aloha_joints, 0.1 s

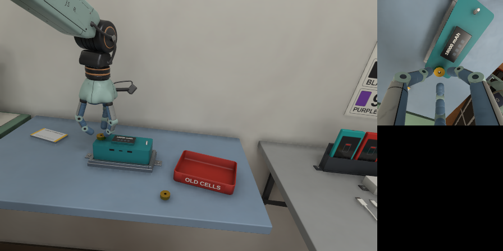R joints 15 30 78 3 62 166, 536 -145 951, 0 1 -100, -100 5 0, 34, tips 0 -25 147, 21 12 146, -21 12 146. Torso joints 221. Camera -53 -348 1275, 90 -7 -44, -2 -99 12
[0.265, 0.520, 1.369, 0.057, 1.088, 2.904, 0.24, 0.000, -0.025, 0.147, 0.021, 0.012, 0.146, -0.021, 0.012, 0.146, 0.221]

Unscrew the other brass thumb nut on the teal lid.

[0.265, 0.528, 1.376, 0.058, 1.072, 2.902, 0.24, 0.000, -0.025, 0.146, 0.022, 0.012, 0.147, -0.022, 0.013, 0.146, 0.221]
